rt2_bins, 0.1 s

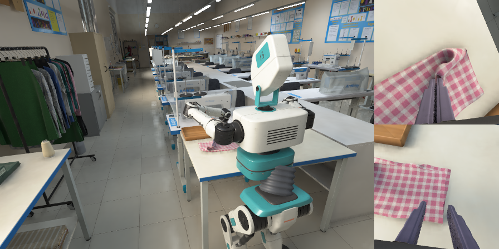R 407 -115 86, 56 -5 -83, -9 -100 0, 43. L 477 99 35, 15 26 -95, 48 83 30, 2. Base. Camera -758 658 743, 89 -26 -37, -30 -95 -5

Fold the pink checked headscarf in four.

0 128 128 128 128 128 128 170 125 126 126 132 126 120 231 128 128 128
